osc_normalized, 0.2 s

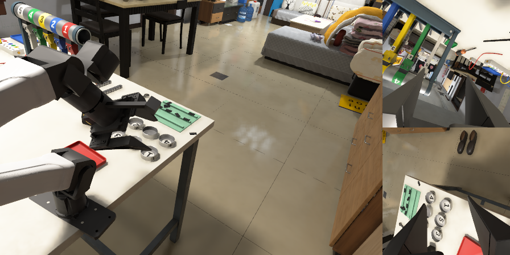R 218 -397 156, 55 -34 -77, -83 -35 -44, 75. L 258 305 176, 87 -12 -47, -2 96 -28, 75. Camera -192 -645 511, 77 29 -56, 43 -89 14

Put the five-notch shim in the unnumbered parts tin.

[0.000, 0.000, 0.000, 0.000, 0.000, 0.000, -0.88, 0.000, 0.000, 0.000, 0.000, 0.000, 0.000, -1.00]
